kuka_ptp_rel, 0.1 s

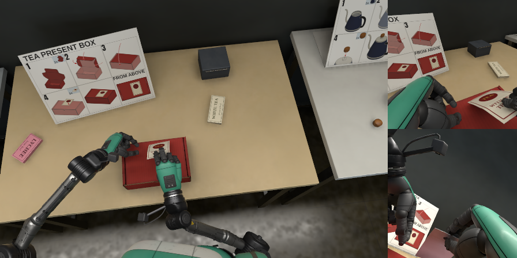R joints 31 12 -51 135 -48 -65 51, 507 20 975, 85 14 -50, 50 0 86, 0, tips 15 40 123, 25 49 125, 6 51 124, -10 43 56, -22 42 51. L joints 71 59 -48 118 70 -60 62, 553 104 928, -1 -57 -82, -100 5 -2, 3, tips 15 -34 125, 16 -60 126, 6 -43 74, -10 -40 66, -22 -39 59. Torso joints 148. Base. Camera 190 -62 1898, 39 -4 -92, -12 -99 0

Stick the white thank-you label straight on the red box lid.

R: PTP_REL {A1 0.36, A2 -0.15, A3 -1.08, A4 -1.04, A5 -2.15, A6 -1.10, A7 2.22}
R: GRIP(0.2)
L: GRIP(2.1)
